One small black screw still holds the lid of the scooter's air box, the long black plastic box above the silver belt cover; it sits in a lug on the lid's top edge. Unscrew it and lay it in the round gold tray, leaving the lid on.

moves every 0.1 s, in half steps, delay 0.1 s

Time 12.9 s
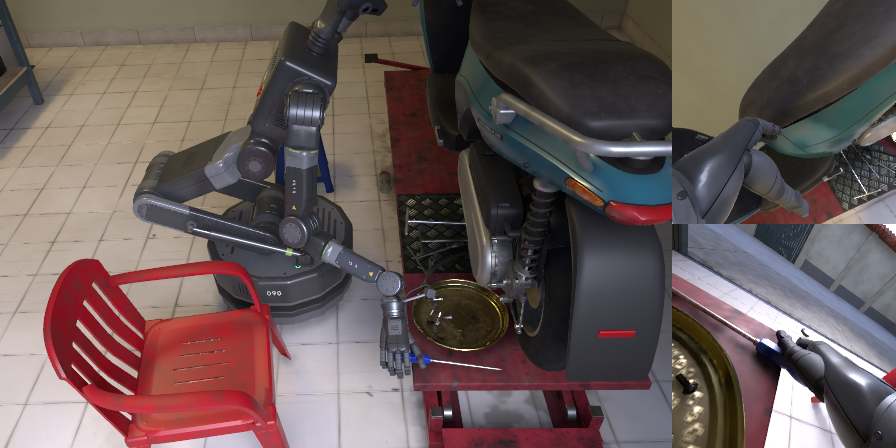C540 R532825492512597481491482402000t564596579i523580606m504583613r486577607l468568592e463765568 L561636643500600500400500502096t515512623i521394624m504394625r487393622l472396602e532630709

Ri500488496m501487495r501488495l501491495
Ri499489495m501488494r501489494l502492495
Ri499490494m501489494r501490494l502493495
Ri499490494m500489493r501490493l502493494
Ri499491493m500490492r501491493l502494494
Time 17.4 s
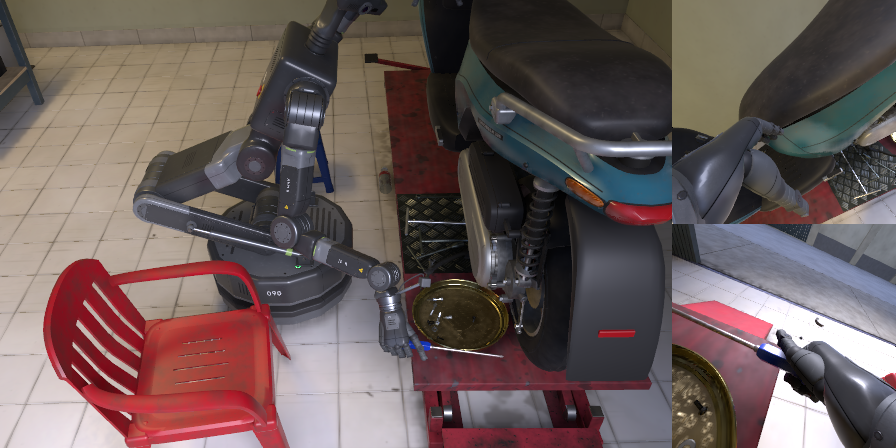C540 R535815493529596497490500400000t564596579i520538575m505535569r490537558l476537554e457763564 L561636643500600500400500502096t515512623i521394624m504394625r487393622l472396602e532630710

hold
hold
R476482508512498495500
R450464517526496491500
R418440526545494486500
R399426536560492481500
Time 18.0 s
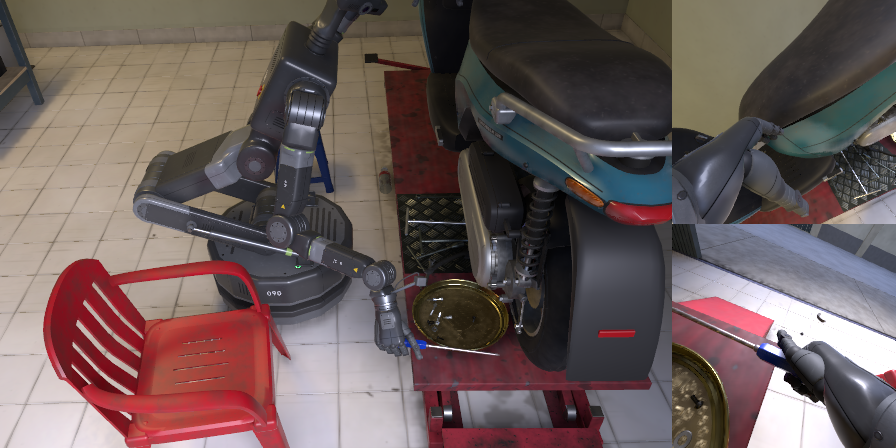C540 R531812495530595505491508401000t563597579i520538575m506535569r491536558l476537554e453761563 L561636643500600500400500502096t515512623i521394624m504394625r487393622l472396602e532630710

R390412542570490479500
R399404547572490479500
R421392553573490482500
R442382559573492485500
R469374561569494489500e474452448
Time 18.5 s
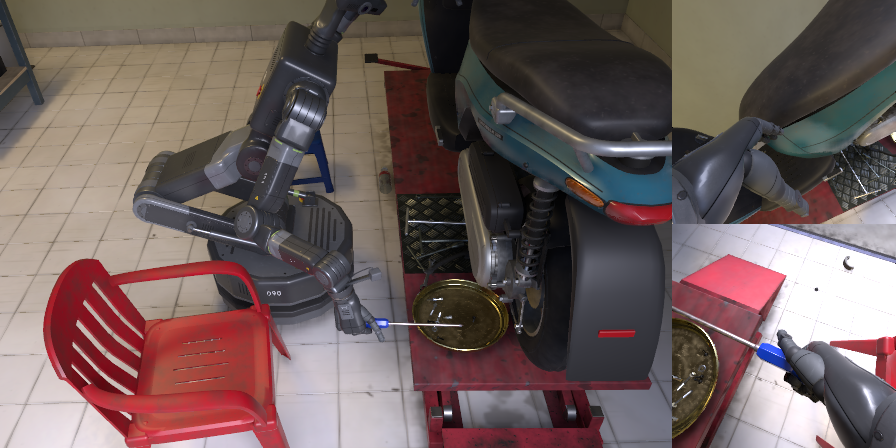C540 R507792505539574555501559419000t563597579i520538575m506535569r491536558l476537554e434751556 L561636643500600500400500502096t515512623i521394624m504394625r487393622l472396602e532630710

R488370562566496492500e462428437
R501366562565498493500e452406430
R505366563565498493500e452396436
R505368566565498493500e457394446
R507370565562498494500e465392452
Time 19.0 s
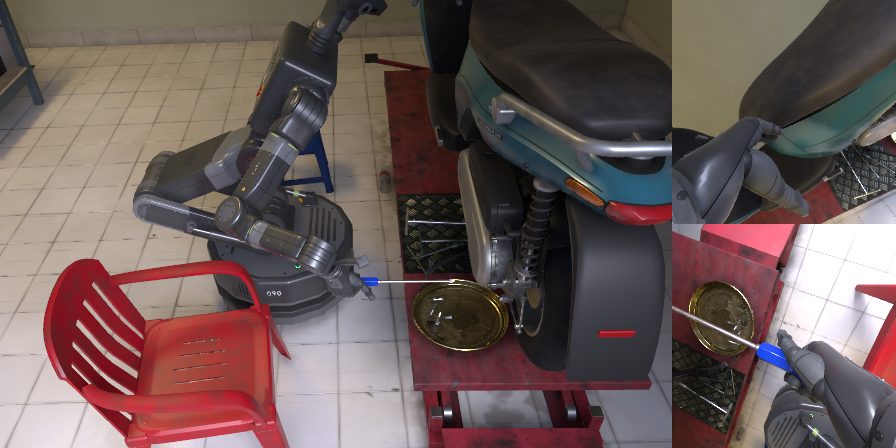C540 R503761521539534585505592461000t563597578i520538575m506535569r491536558l476537554e425733543 L561636643500600500400500502096t515512623i521394624m504394625r487393622l472396602e532630710

R508368566565500493500e472406465
R508370566568500493500e485444481
R509370562573500493500e495480493
R509372553579498493500e503500497
R509384541583498491500e509520502
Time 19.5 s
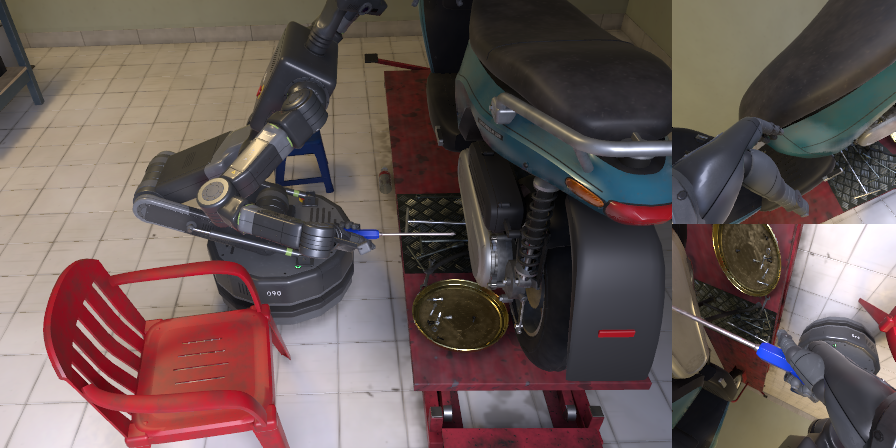C540 R505728537539485591505599514000t563597578i520538575m506535569r491536558l476537554e420716536 L561636643500600500400500502096t515512623i521394624m504394625r487393622l472396602e532630710

R510398528586500491500e509530508
R508418518577500491500e508534512
R508432512566500492500e520572529
R506440511559500494500e550630555
R506440511559500494500r499502500e588670581
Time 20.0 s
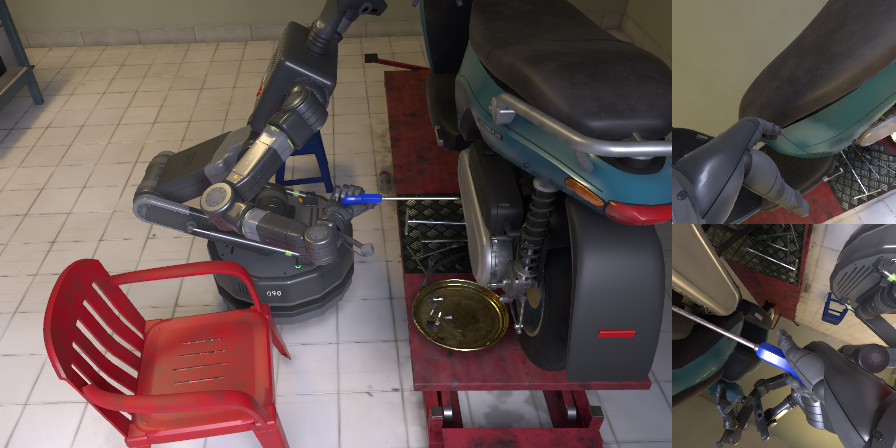C540 R507704542539433564507571570000t563597578i520538575m506535569r491536558l476537554e421723539 L561636643500600500400500502096t515512623i521394624m504394625r487393622l472396602e532630710

R508438512562498494500r498503501e616668595
R508436512565498493500r498504500e623640602
R509436511573498493500r499505500e620612612
R510442506580500491500r501504499e603588624
R511454499586500491500r502504499e584564631
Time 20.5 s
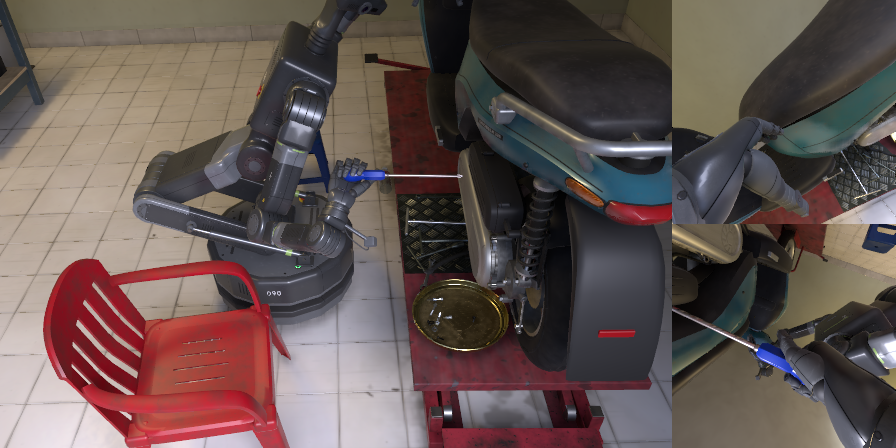C540 R509689543538410520507525597000t563597578i520538575m505535569r489537560l476537554e444759563 L561636643500600500400500502096t515512623i521394624m504394625r487393622l472396602e532630710

R511468494582500493500e560540628
R508482491570500493500e540522611
R505490491556500494500e526510588
R505494494541500496500e518506564
R505494497527500497500
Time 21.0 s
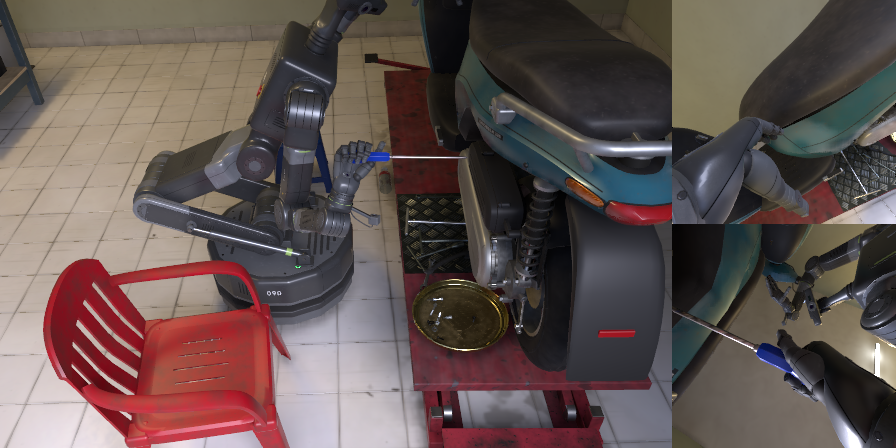C540 R511682539536414463507463593000t563597578i520538575m505535569r490537560l476537554e456768591 L561636643500600500400500502096t515512623i521394624m504394625r487393622l472396602e532630709

R503496500514500499500
hold
hold
hold
hold
R507492504500500497500
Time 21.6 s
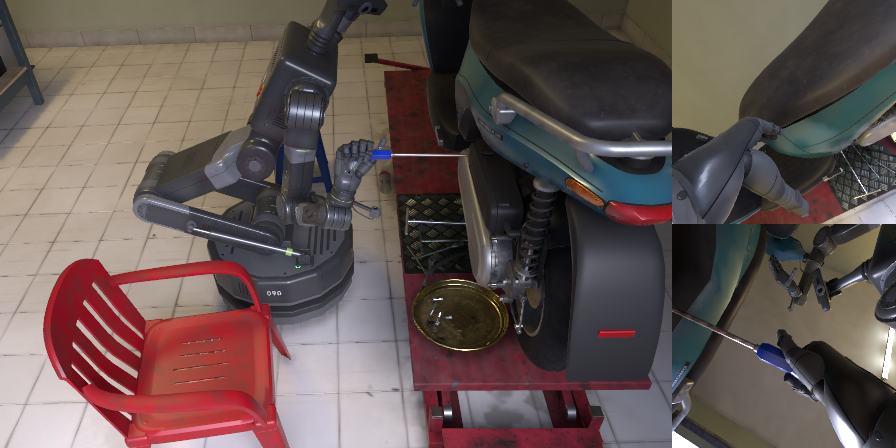C540 R512682538537420452507451587000t563597578i520538575m505535569r490537560l476537554e457768597 L561636643500600500400500502096t515512623i521394624m504394625r487393622l472396602e532630709

R516488509500500494500e508502494
R522486512e511502491
R522488512501500496500e509502492
R515490508500500497500
hold
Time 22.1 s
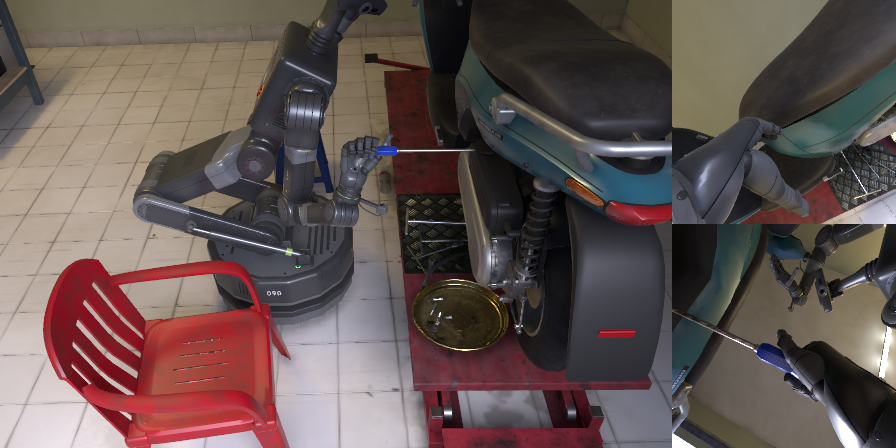C540 R516680540535419452506451587000t563597578i520538575m505535569r490537560l476537554e459769596 L561636643500600500400500502096t515512623i521394624m504394625r487393622l472396602e532630709

hold
hold
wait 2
R499498504
hold
R497498503
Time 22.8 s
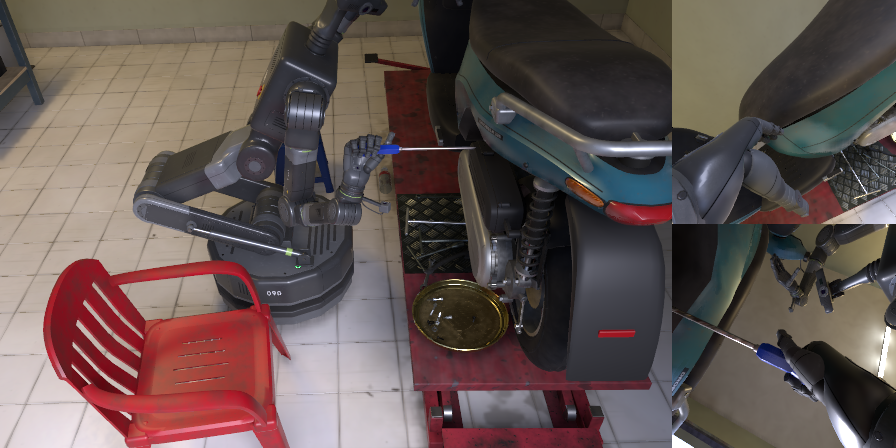C540 R517680540534419452505451587000t563597578i520538575m505535569r490537560l476537554e459769595 L561636643500600500400500502096t515512623i521394624m504394625r487393622l472396602e532630709

hold
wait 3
R500498500
R503500497
R504500496
R503500494
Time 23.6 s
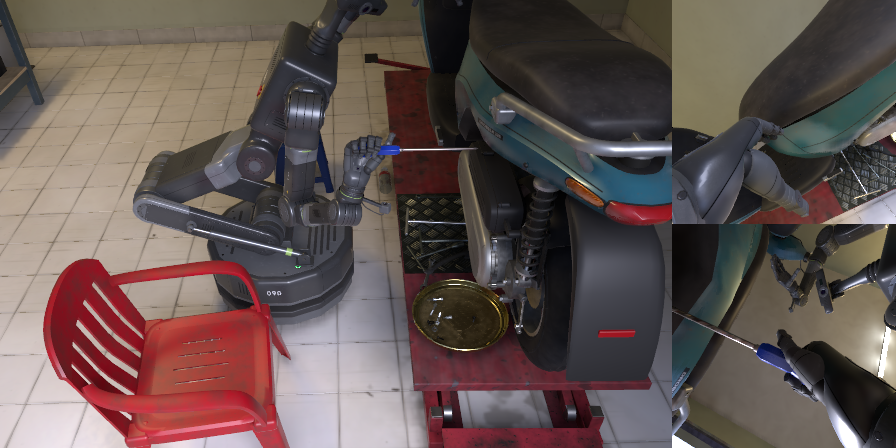C540 R517680540534419452505451587000t563597578i520538575m505535569r490537560l476537554e459769595 L561636643500600500400500502096t515512623i521394624m504394625r487393622l472396602e532630709

R501500496
R501500496
R503500497
R504500496
R504502496
